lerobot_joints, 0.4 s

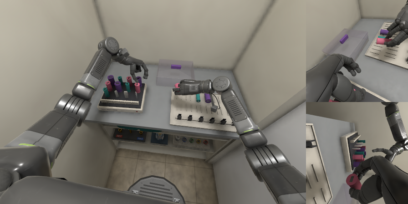R joints 40 20 -31 75 82 -62 -108, 579 -56 126, 63 35 -70, -36 92 13, 24, tips 15 27 124, 24 66 125, 7 66 125, -10 41 57, -21 40 52. L joints 55 20 -24 61 65 -85 -17, 589 164 176, -26 -26 -93, -78 63 5, 39, tips 14 -20 124, 24 -74 125, 6 -74 125, -10 -41 63, -22 -40 57. Torso joints 397. Base. Head 9 51. Camera 69 12 643, 62 10 -78, 16 -99 0
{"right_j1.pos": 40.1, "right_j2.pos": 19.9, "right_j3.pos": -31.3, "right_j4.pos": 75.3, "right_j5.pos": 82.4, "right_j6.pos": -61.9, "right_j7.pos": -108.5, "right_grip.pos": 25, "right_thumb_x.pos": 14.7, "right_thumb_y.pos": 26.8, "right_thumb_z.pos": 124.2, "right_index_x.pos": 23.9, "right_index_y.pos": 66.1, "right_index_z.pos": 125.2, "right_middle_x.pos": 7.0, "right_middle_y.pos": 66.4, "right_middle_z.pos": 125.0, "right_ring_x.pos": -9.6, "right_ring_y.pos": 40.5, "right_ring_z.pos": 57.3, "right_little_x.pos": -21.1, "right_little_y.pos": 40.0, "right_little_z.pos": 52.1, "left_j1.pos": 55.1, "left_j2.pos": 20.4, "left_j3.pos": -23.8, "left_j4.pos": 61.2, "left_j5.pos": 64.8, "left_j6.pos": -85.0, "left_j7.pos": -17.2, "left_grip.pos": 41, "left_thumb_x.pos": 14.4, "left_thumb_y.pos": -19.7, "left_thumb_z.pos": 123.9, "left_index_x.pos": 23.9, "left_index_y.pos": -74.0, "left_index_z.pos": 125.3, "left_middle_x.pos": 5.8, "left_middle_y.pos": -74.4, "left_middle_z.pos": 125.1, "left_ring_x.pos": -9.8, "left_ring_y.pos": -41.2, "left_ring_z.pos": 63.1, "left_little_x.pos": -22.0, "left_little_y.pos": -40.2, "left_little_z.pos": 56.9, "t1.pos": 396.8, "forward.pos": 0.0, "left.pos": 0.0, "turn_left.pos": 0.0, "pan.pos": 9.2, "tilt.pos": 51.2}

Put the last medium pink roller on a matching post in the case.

{"right_j1.pos": 38.7, "right_j2.pos": 16.9, "right_j3.pos": -29.4, "right_j4.pos": 78.6, "right_j5.pos": 91.8, "right_j6.pos": -66.9, "right_j7.pos": -121.1, "right_grip.pos": 10, "right_thumb_x.pos": 17.4, "right_thumb_y.pos": 51.3, "right_thumb_z.pos": 115.9, "right_index_x.pos": 21.9, "right_index_y.pos": 52.2, "right_index_z.pos": 120.9, "right_middle_x.pos": 6.1, "right_middle_y.pos": 53.7, "right_middle_z.pos": 120.1, "right_ring_x.pos": -10.5, "right_ring_y.pos": 42.1, "right_ring_z.pos": 55.9, "right_little_x.pos": -21.2, "right_little_y.pos": 41.0, "right_little_z.pos": 51.3, "left_j1.pos": 58.4, "left_j2.pos": 16.6, "left_j3.pos": -19.3, "left_j4.pos": 52.7, "left_j5.pos": 73.1, "left_j6.pos": -92.2, "left_j7.pos": -10.8, "left_grip.pos": 41, "left_thumb_x.pos": 14.5, "left_thumb_y.pos": -19.2, "left_thumb_z.pos": 123.9, "left_index_x.pos": 24.0, "left_index_y.pos": -73.9, "left_index_z.pos": 125.3, "left_middle_x.pos": 5.8, "left_middle_y.pos": -74.8, "left_middle_z.pos": 124.8, "left_ring_x.pos": -9.8, "left_ring_y.pos": -41.1, "left_ring_z.pos": 65.7, "left_little_x.pos": -20.8, "left_little_y.pos": -39.8, "left_little_z.pos": 58.9, "t1.pos": 396.8, "forward.pos": 0.0, "left.pos": 0.0, "turn_left.pos": 0.0, "pan.pos": 9.1, "tilt.pos": 51.2}
